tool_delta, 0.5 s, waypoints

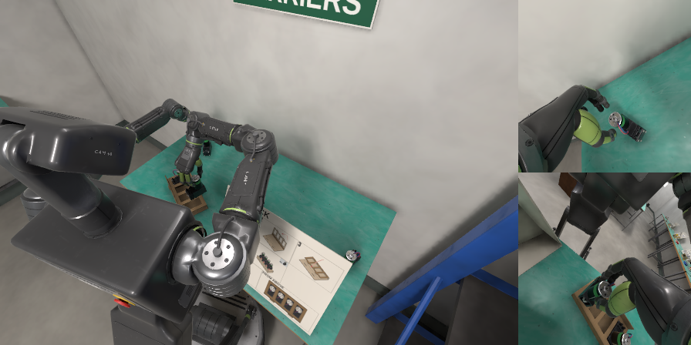R -277 699 574, -1 100 0, -53 0 -85, 26, tips 15 26 124, 24 67 126, 6 66 125, -10 42 56, -22 41 51. L -317 755 920, 0 100 0, -47 0 -88, 44, tips 15 -17 124, 24 -76 126, 7 -76 125, -10 -40 66, -21 -39 60. Base. Camera 1675, -4 76 65, 100 5 0

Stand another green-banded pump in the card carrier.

R475521505500500500485t503523492i498487496m500489496r499500501l501499501 L501500500500500500500t500500500r500500500l500500500 B500500500
